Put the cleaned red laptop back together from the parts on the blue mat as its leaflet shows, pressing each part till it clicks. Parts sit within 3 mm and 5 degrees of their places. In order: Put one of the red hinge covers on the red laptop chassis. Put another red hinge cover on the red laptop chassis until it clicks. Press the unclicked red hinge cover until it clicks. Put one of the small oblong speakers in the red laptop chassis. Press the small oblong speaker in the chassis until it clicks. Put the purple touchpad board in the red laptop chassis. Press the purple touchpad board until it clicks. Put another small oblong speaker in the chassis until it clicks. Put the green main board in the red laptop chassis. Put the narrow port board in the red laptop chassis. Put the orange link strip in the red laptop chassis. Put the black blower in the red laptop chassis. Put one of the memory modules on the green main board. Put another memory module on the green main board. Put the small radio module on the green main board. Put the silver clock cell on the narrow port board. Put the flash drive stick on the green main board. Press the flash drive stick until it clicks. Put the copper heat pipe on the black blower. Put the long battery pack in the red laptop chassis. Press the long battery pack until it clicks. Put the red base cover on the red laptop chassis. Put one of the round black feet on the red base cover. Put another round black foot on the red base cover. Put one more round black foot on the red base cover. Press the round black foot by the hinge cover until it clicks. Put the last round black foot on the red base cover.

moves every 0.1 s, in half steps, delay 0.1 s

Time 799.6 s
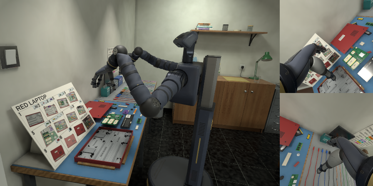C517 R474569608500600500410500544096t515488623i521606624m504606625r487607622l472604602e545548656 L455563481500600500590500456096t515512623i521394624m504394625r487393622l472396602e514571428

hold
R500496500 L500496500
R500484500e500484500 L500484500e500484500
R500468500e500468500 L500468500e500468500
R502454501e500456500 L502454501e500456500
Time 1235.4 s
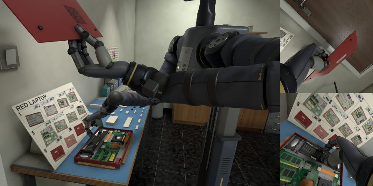C517 R448615441500600500402500522027t515526624i523568626m506568626r490540566l479539560e523583497 L465497346450414509586450505000t514459624i520447625m503450625r487452619l472447608e569508297

R502500501
hold
hold
R500492500
R500486500
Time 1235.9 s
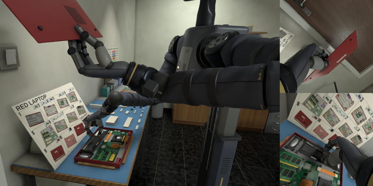C517 R448615441500600500402500522026t515526624i523568625m506568626r490540566l479539560e523583497 L465497346450414509586450505000t514459624i520447625m503450625r487452619l472447608e569508297

R500488500
hold
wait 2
Rt504502500i501504501 Lt500461476i499523488r501501500
Rt527513497i502523500m500512503r500499505l500500501
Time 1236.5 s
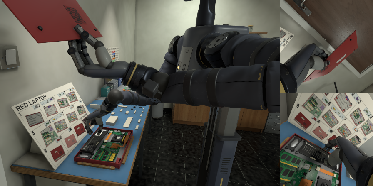C517 R448613441500600500402500522026t515526624i523568625m506568626r490540566l479539560e523583497 L465497346450414509586450505000t514459624i520447625m503450625r487452619l472447608e569508297

Rt546533485i503550491m500542502r499509535l499500514
Rt546550469i502559479m499570487r494551554l492521540 Lr500502499
Rt521558458i501547477m498566476r493595531l483564536
Rt496548462i500527481m498538479r494589500l480578512
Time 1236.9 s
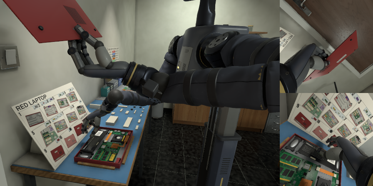C517 R448613441500600500402500522042t562555611i526615618m506610628r489550604l479540579e523583497 L465497346450414509586450505000t514459624i521447625m503450625r488452619l472447608e569508297

Rt487528478i500511489l485558487
Rt492510493i499501499m499501499
Rt497494506i493480516m499481512r501494504l498504496
Rt494479513i490447527m499429515r502455516l503480512
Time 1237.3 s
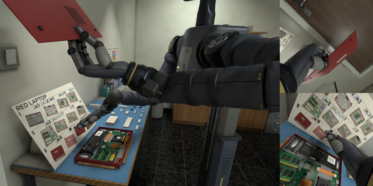C517 R448613441500600500402500522027t560602574i526640601m504648607r483638604l458618590e523583497 L465497346450414509586450505000t514459624i521447625m503450625r487452619l472447608e569508297

Rt484465512i493422521m501403481r505414496l513439510
Rt472457502i498433506m502425457r506416459l519426483
Rt471462493m502467454r506452447l515446461
Rt481476494m501493478l510481463
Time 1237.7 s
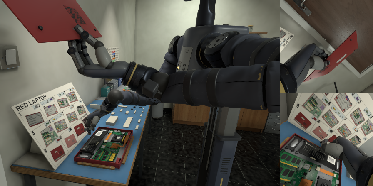C517 R448613441500600500402500522000t542570588i517564628m505550597r488552601l468558598e523583497 L465497346450414509586450505000t514459624i521447625m503450625r487452619l472447608e569508297

Rt490489496i500496499
Rt496498499i500497499l501500493
R502496511t497498499m500500499e492494517
R502490527l500500499e492492534
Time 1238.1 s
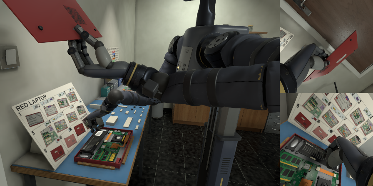C517 R448613441500600500402500522000t523546581i517550625m506543575r490541567l478539561e523583497 L465497346450414509586450505000t514459624i521447625m503450625r487452619l472447608e569508297

R505490546e503494545
R507496566
R509504580i500499500
R511514584
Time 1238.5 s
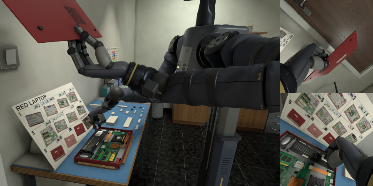C517 R448612451500600500402500522000t521544581i517548625m506544574r490540567l478539560e523581506 L465497346450414509586450505000t514459624i521447625m503450625r487452619l472447608e569508297

R509522574
R505530556
R503530535
R504526518
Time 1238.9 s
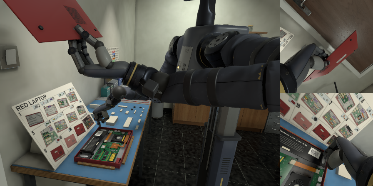C517 R450617468500600500402501521000t521544581i517548624m506544574r490540567l478539560e531580520 L465497346450414509586450505000t514459624i521447625m503450625r487452619l472447608e569508297

R502518507502500501500
hold
hold
hold
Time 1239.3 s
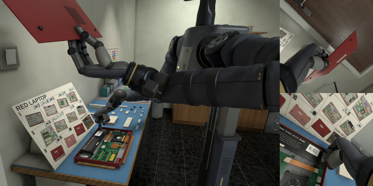C517 R450620469500600500402500522000t521544581i517548624m506544574r490540567l478539560e532580520 L465497346450414509586450505000t514459624i521447625m503450625r487452619l472447608e569508297

R500502500
R498506499
R498508499
R498508499
R500506497
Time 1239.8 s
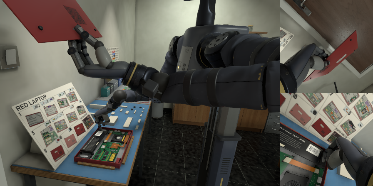C517 R450622469500600500402500521000t521544581i517548624m506544574r490540567l478539560e532581520 L465497346450414509586450505000t514459624i521447625m503450625r487452619l472447608e569508297

R501502496
R501500496
R498500496
R498500496
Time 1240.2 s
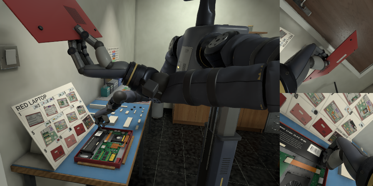C517 R450622468500600500402500521000t521544581i517548624m506544574r490540567l478539560e532581519 L465497346450414509586450505000t514459624i521447625m503450625r487452619l472447608e569508297

R499500494
Re493498502
Ri500501500
hold
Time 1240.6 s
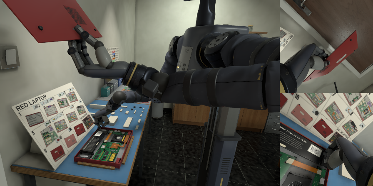C517 R449622467500600500402500522000t521544581i517548624m506544574r490540567l478539560e531581519 L465497346450414509586450505000t514459624i521447625m503450625r487452619l472447608e569508297

Ri500501500
hold
R500496500 Lr501503499
R502488501
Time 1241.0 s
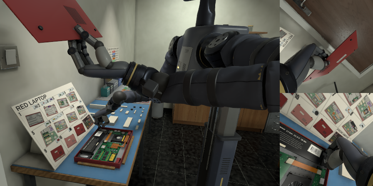C517 R449622467500600500402500522000t521544581i518546624m506544574r490540567l478539560e531581519 L465497346450414509586450505000t514459624i521447625m503450625r488452619l472447608e569508297

R500484503
R500488503i500502501
R500492503
hold
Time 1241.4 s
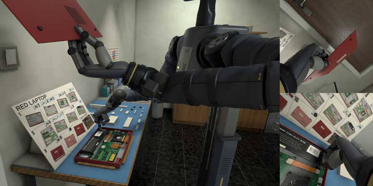C517 R450619468500600500402500521000t521544581i518547624m506544574r490540567l478539560e531580520 L465497346450414509586450505000t514459624i521447625m503450625r488452619l472447608e569508297

R500498500
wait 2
R500490500
R500480500
R500480500
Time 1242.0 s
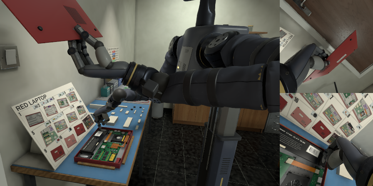C517 R449618467500600500402500522000t521544581i518548625m506544574r490540567l478539560e530580520 L465497346450414509586450505000t514459624i521447625m503450625r488452619l472447608e569508297

R500484500
hold
hold
R502500501
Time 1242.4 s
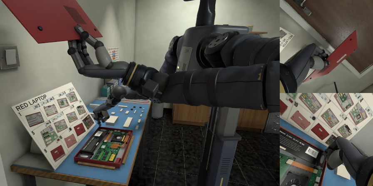C517 R450615467500600500402500521000t521544581i518548625m506544574r490540567l478539560e530580520 L465497346450414509586450505000t514459624i521447625m503450625r488452619l472447608e569508297

hold
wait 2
R498494483
R497488465
R495488441
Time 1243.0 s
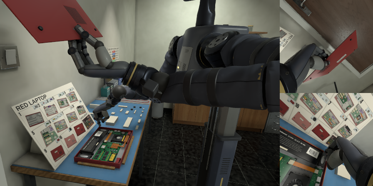C517 R449614465500600500402500522000t521544581i518548625m506544574r490540567l478539560e529580519 L465497346450414509586450505000t514459624i521447625m503450625r488452619l472447608e569508297

R494490422
R492494408e465504430
R491498403
R491502403 Lt501461476r501503498
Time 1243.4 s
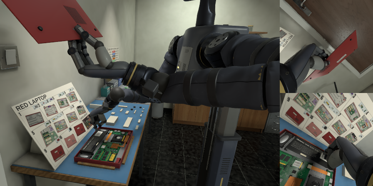C517 R448612447500600500402500522000t521544581i518548625m506544574r490540567l478539560e524582506 L465497346450414509586450505000t514459624i521447625m503450625r488452619l472447608e569508297

R491508403498500499500
R492512408
R493514414e480488434
R495518428e475484453
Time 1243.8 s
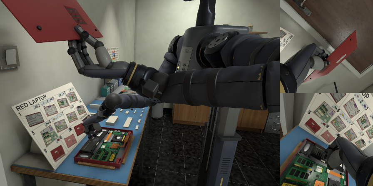C517 R447615424501600500402501522000t521544581i518548625m506544574r490540567l478539560e518580484 L465497346450414509586450505000t514459624i521447625m503450625r489453619l472447608e569508297

R496520446e473482472
R499522469e481486488
R499518484e490492497
R501510496
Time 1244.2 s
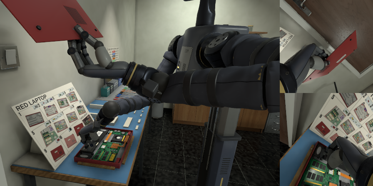C517 R447620416501600500402500522000t521544581i518548625m506544574r490540567l478539560e513577480 L465497346450414509586450505000t514459624i521447625m503450625r489453619l472447608e569508297

R500504500
hold
hold
R502500501
R502504501e495498506
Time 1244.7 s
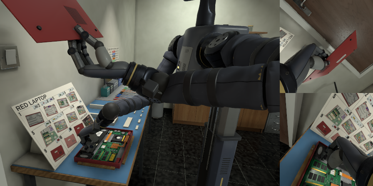C517 R447620415501600500402501522000t521544581i518548625m506544574r490540567l478539560e513577480 L465497346450414509586450505000t514459624i521447625m503450625r489453619l472447608e569508297

R500508500e490496507
R500508500e490494507
R500508500e491494506
R499506502
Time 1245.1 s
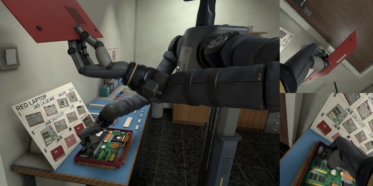C517 R447622415501600500402501522000t521544581i518548625m506544574r490540567l478539560e511576481 L465497346450414509586450505000t514459624i521447625m503450625r489453619l472447608e569508297

R500504503500498500500
R502502504
R502502504
R502500504
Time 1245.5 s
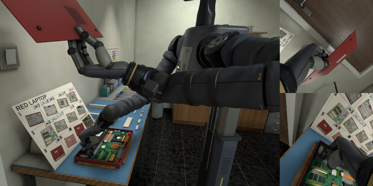C517 R447623416501600500402501521000t521544581i518548625m506544574r490540567l478539560e511576482 L465497346450414509586450505000t514459624i521447625m503450625r489453619l472447608e569508297

R500500503
Ri499500500
hold
R500498500
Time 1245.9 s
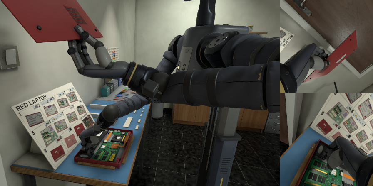C517 R447623416501600500402501521000t521544581i517548625m506544574r490540567l478539560e511576482 L465497346450414509586450505000t514459624i521447625m503450625r489453619l472447608e569508297

R500492500
R501486498
R500484497
R500488497
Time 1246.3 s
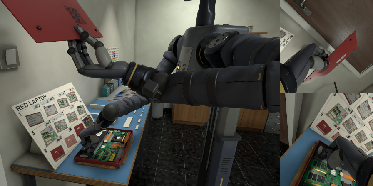C517 R447621416501600500402501521000t521544581i517548625m506544574r490540567l478539560e511576482 L465497346450414509586450505000t514459624i521447625m503450625r489453619l472447608e569508297

R500494500
hold
hold
hold
R500488500
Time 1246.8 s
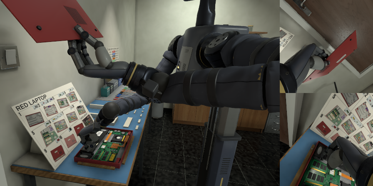C517 R447620416501600500402501521000t521544581i517548625m506544574r490540567l478539560e511576482 L465497346450414509586450505000t514459624i521447625m503450625r489453619l472447608e569508297

R500476500
R500476500
R502484501
R500490500 Lt502461476m502515491r500502499
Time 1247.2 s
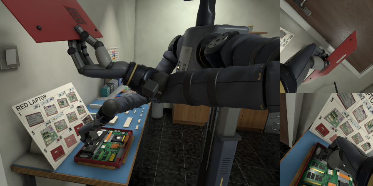C517 R447616416501600500402501521000t521544581i517548625m506544574r490540567l478539560e510575482 L465497346450414509586450505000t514459624i521447625m503450625r489453619l472447608e569508297

hold
Lm502514492
Lm500512493
hold
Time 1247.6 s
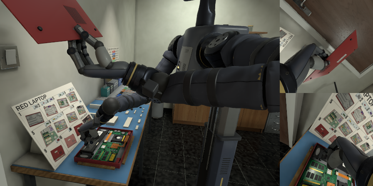C517 R447615416501600500402501521000t521544581i517548625m506544574r490540567l478539560e510575482 L465497346450414509586450505000t515459624i521447625m505450625r488452619l472447608e569508297

hold
R503494520 Li498522488m497508496
R505486539
R507488560e505506556
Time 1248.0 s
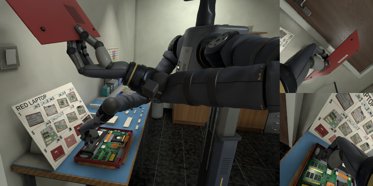C517 R447614417501600500402501521000t521544581i517548625m506544574r490540567l478539560e510575483 L465497346450414509586450505000t515459624i521447625m507449625r488452619l472447608e569508297

R508492579 Lm500513493
R510498593
R510500598 Lm501514492
R512504600 Lm502515491
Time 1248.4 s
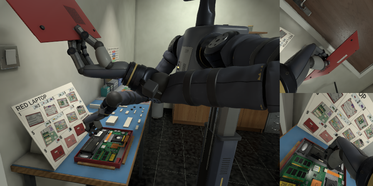C517 R448612434500600500402500521000t521544581i517548625m506544574r490540567l478539560e512577498 L465497346450414509586450505000t514459624i521447625m503449625r488452619l472447608e569508297

R510506598e529492587
R510512596e530488583 Lm500512493
R508518589e531488574
R507522573e529488557
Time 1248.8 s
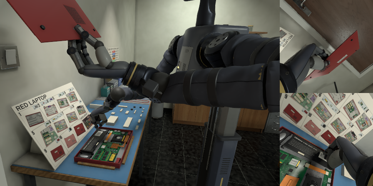C517 R449615458500600500402500521000t521544581i517548625m506544574r490540567l478539560e520575521 L465497346450414509586450505000t515459624i521447625m505449625r488452619l472447608e569508297

R506522555e526490542 Lm501513492
R505522534e517494523
R502520517
R501512506
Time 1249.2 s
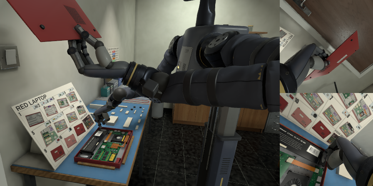C517 R450619468501600500402501521000t521544581i517548625m506544574r490540567l478539560e524574528 L465497346450414509586450505000t515459624i521447625m504449625r488452619l472447608e569508297

R500504503
hold
hold
R500500500
R501504498
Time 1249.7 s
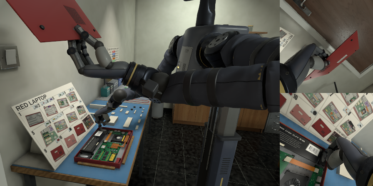C517 R450620469501600500402501521000t521544581i517548625m506544574r490540567l478539560e525574528 L465497346450414509586450505000t515459624i521447625m504449625r488452619l472447608e569508297

R500508497
R498510499
R500510500
R501508498
